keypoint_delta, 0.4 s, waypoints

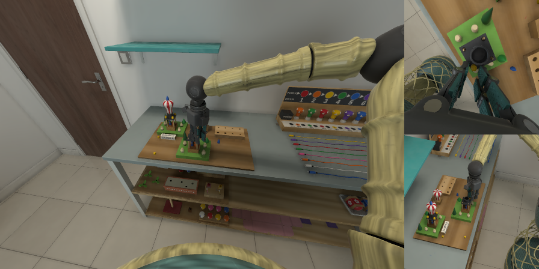R -17 409 495, 0 100 0, 80 0 60, 22. Camera 555, 0 62 78, 100 0 0

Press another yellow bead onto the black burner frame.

R494452546497500496504501501
